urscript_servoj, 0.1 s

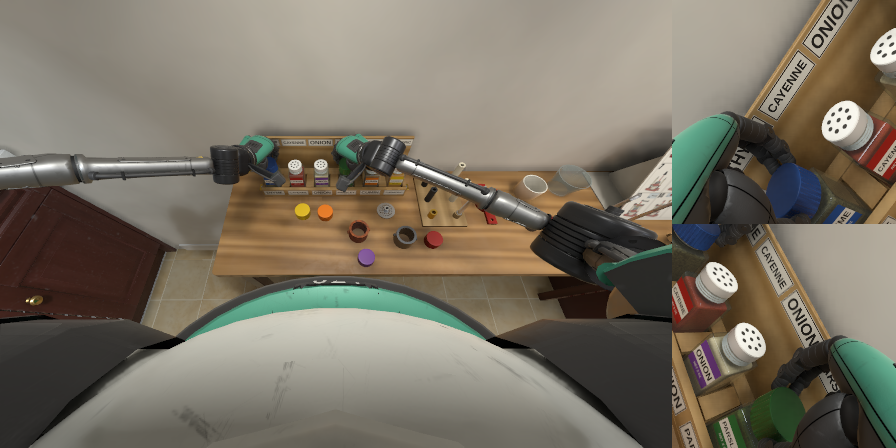R joints 41 34 -68 96 19 -43 29, 514 -31 918, 27 -1 -96, 76 61 21, 40, tips 14 19 124, 25 72 125, 7 75 125, -10 42 57, -22 42 51. L joints 75 54 -111 104 7 -42 78, 517 198 920, 28 13 -95, -92 32 -22, 41, tips 15 -19 124, 24 -74 125, 6 -76 125, -10 -42 56, -22 -42 51. Torso joints 396. Base. Head 0 63. Camera 68 0 1434, 44 0 -90, 0 -100 0
servoj([0.7153, 0.5917, -1.1827, 1.6764, 0.3231, -0.7506, 0.5104]) # right
rq_move(148) # right
set_thumb([0.014, 0.019, 0.124]) # right
set_index([0.025, 0.072, 0.125]) # right
set_middle([0.007, 0.075, 0.125]) # right
set_ring([-0.010, 0.042, 0.057]) # right
set_little([-0.022, 0.042, 0.051]) # right
servoj([1.3018, 0.9407, -1.9353, 1.8180, 0.1161, -0.7398, 1.3640]) # left
rq_move(146) # left
set_thumb([0.015, -0.019, 0.124]) # left
set_index([0.024, -0.074, 0.125]) # left
set_middle([0.006, -0.076, 0.125]) # left
set_ring([-0.010, -0.042, 0.056]) # left
set_little([-0.022, -0.042, 0.051]) # left
set_torso([0.396])
set_base([0.000, 0.000, 0.0000])
set_head([-0.0016, 1.0999])

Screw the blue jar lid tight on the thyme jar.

servoj([0.5988, 0.3908, -1.0760, 1.6434, -0.0699, -1.1490, 0.8861]) # right
rq_move(187) # right
set_thumb([0.019, 0.048, 0.116]) # right
set_index([0.023, 0.059, 0.122]) # right
set_middle([0.006, 0.060, 0.120]) # right
set_ring([-0.011, 0.042, 0.056]) # right
set_little([-0.021, 0.041, 0.052]) # right
servoj([1.4438, 0.9820, -2.0978, 1.6976, 0.1853, -0.1972, 1.0746]) # left
rq_move(186) # left
set_thumb([0.017, -0.046, 0.117]) # left
set_index([0.022, -0.060, 0.122]) # left
set_middle([0.006, -0.062, 0.121]) # left
set_ring([-0.010, -0.043, 0.056]) # left
